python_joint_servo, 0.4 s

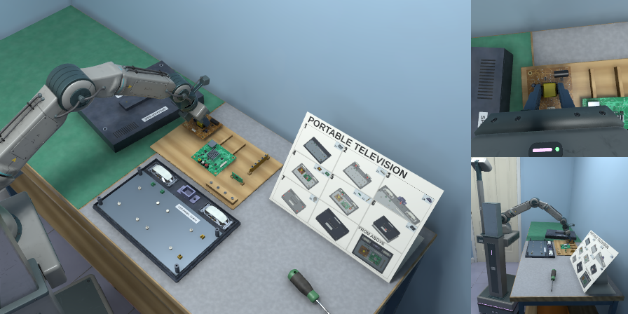R joints 83 56 2 70 4 29 -10, 173 -725 47, 11 -40 -91, -97 -26 0, 33. Torso joints 543. Base. Camera -960 -157 1286, 56 -35 -75, -53 -85 -1
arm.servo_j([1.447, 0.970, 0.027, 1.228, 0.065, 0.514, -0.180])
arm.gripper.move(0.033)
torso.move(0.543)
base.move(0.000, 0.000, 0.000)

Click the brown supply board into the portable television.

arm.servo_j([1.461, 0.877, 0.031, 1.316, 0.068, 0.519, -0.192])
arm.gripper.move(0.000)
